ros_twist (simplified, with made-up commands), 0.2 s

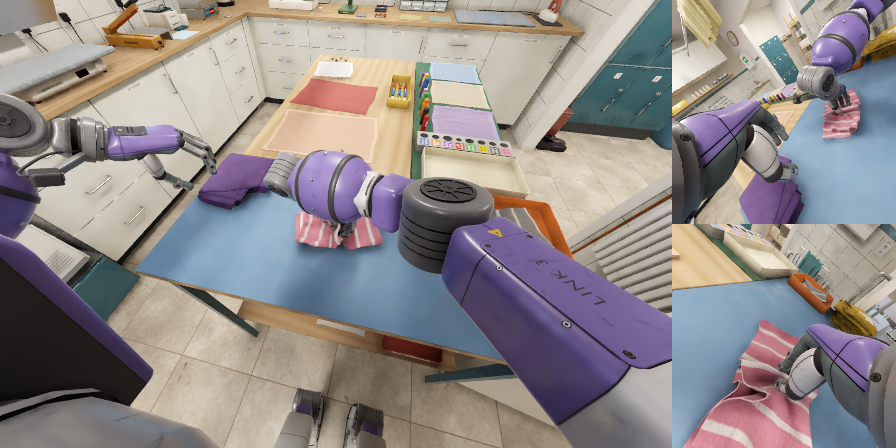R 466 77 16, 1 -2 -100, 22 -97 2, 0, tips 15 32 124, 22 47 125, 6 47 125, -13 47 121. L 404 364 193, 23 -21 -95, -71 64 -31, 40, tips 15 -19 124, 21 -74 125, 4 -74 125, -13 -75 122. Base. Camera 120 15 501, 58 13 -80, 21 -98 0

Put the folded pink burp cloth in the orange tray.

right_twist: {linear: {x: 0.000, y: 0.000, z: 0.000}, angular: {x: 0.00, y: 0.00, z: 0.00}}
right_gripper: {position: 0.000}
right_thumb: {thumb_x: 0.000, thumb_y: 0.000, thumb_z: 0.000}
right_index: {index_x: 0.000, index_y: 0.000, index_z: 0.000}
right_middle: {middle_x: -0.002, middle_y: -0.007, middle_z: 0.001}
right_ring: {ring_x: 0.000, ring_y: 0.000, ring_z: 0.000}
left_twist: {linear: {x: 0.000, y: 0.000, z: 0.000}, angular: {x: 0.00, y: 0.00, z: 0.00}}
left_gripper: {position: 0.040}
left_thumb: {thumb_x: 0.000, thumb_y: 0.000, thumb_z: 0.000}
left_index: {index_x: 0.000, index_y: 0.000, index_z: 0.000}
left_middle: {middle_x: 0.000, middle_y: 0.000, middle_z: 0.000}
left_ring: {ring_x: 0.000, ring_y: 0.000, ring_z: 0.000}
cmd_vel: {linear: {x: 0.000, y: 0.000}, angular: {z: 0.00}}
